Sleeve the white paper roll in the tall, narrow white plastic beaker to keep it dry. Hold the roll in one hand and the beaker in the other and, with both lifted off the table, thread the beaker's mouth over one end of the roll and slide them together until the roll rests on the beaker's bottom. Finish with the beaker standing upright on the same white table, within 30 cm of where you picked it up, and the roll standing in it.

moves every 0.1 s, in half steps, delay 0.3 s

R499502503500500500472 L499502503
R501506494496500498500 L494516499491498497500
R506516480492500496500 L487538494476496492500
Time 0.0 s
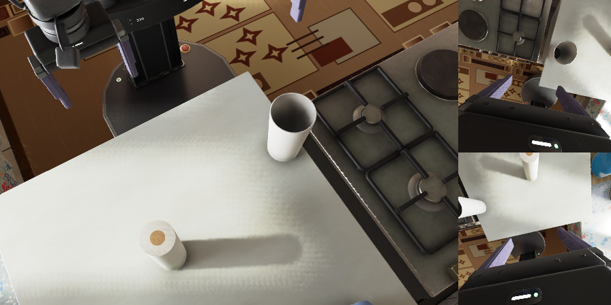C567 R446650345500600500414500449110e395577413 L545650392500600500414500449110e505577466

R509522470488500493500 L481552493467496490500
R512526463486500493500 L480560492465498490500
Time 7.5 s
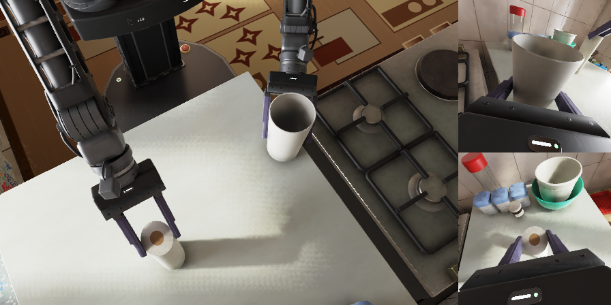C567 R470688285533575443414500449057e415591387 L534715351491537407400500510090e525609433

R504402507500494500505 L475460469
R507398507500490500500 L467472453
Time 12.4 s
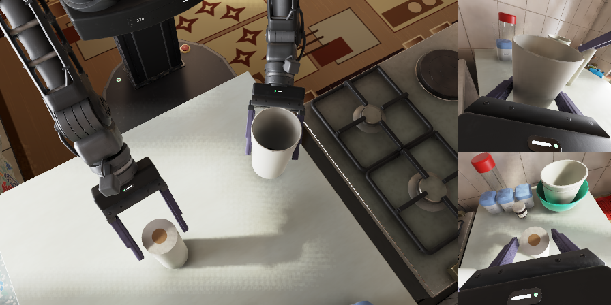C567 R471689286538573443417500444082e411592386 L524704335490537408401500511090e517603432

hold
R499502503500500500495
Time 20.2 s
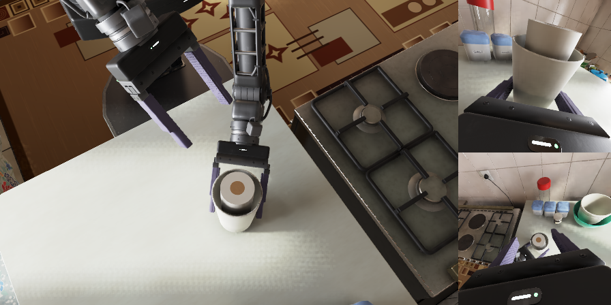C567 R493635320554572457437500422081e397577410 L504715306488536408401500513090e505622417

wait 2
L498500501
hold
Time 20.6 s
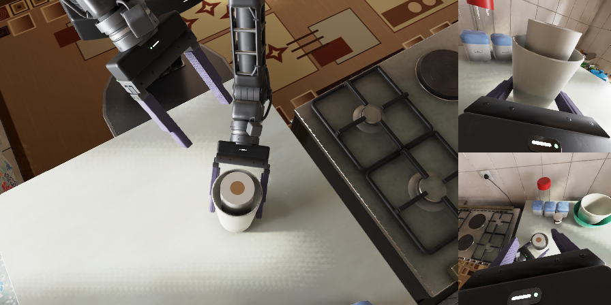C567 R493635320554572457437500422081e398577410 L505716306488536408401500513098e505622417

L501494516
L506484542
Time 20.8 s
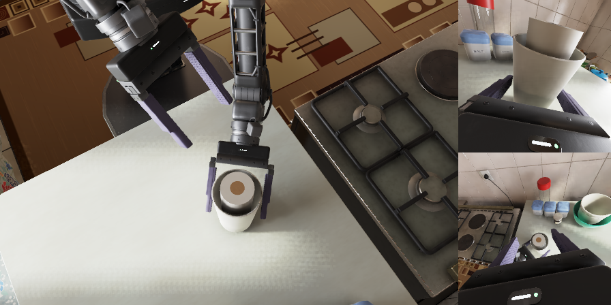C567 R493635320554572457437500422081e397577410 L505716306488536408401500513110e505622417

L508474567
L509468583
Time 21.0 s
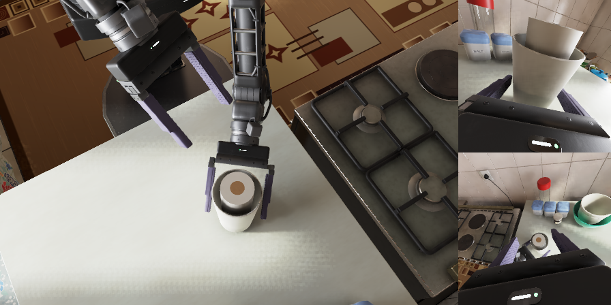C567 R493635320554572457437500422081e397577410 L504715306488536408401500513110e505621417

L510466592
L510466592500500500500
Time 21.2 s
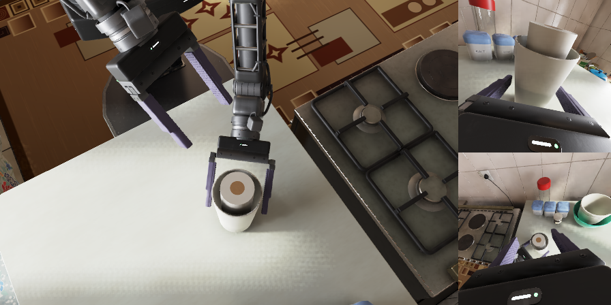C567 R493635320554572457437500422081e397577410 L505714310488536408401500512110e505619419

L510470582e507448541
L509476568
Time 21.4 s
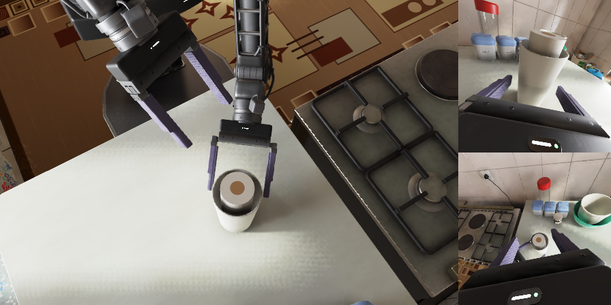C567 R493635320554572457437500422081e397577410 L506709322488536408401500512110e507609425

L505484547
L502494521
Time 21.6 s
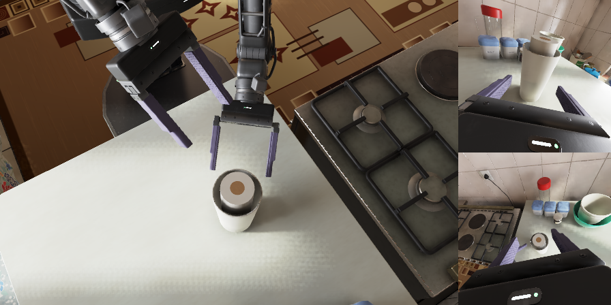C567 R493635320554572457437500422081e398577410 L508705332489536408401500512110e508603429

L501500504
hold
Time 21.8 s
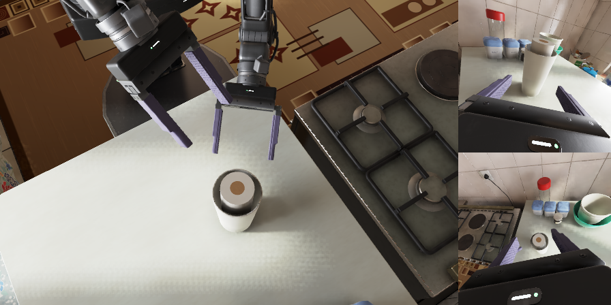C567 R493635320554572457437500422081e398577410 L508703338489536408401500512110e509600432

hold
hold
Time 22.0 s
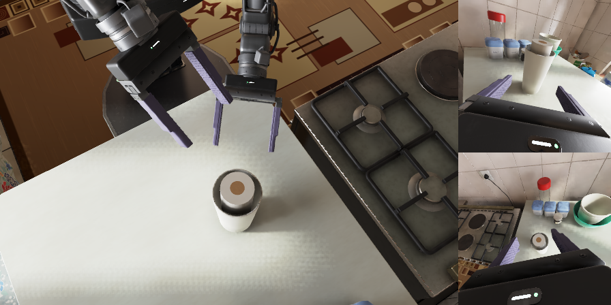C567 R493635320554572457437500422081e398577410 L509702340489536408401500512110e509600432

hold
hold
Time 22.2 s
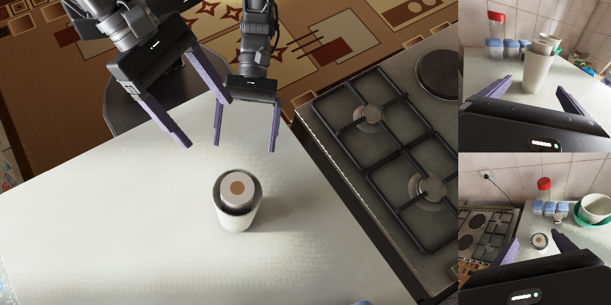C567 R493635320554572457437500422081e398577410 L509702339488536408401500512110e509600432

hold
hold
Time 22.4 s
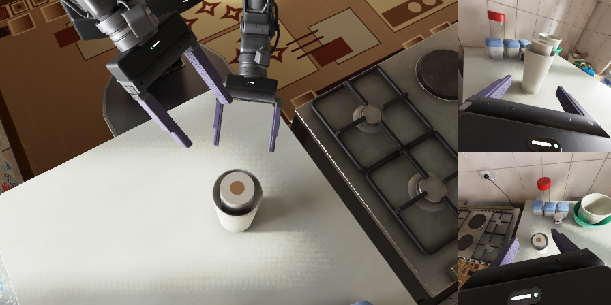C567 R493635320554572457437500422081e398577410 L509702340488536408401500512110e509600432

hold
hold
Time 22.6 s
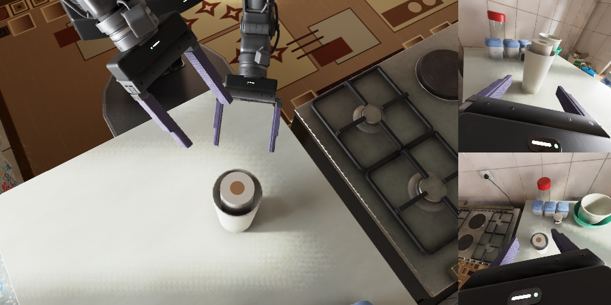C567 R493635320554572457437500422081e398577410 L509702340488536408401500512110e509600432

hold
hold
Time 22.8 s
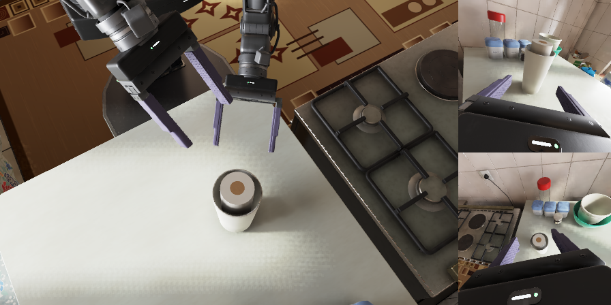C567 R493635320554572457437500422081e398577410 L509702340488536408401500512110e509600432

done
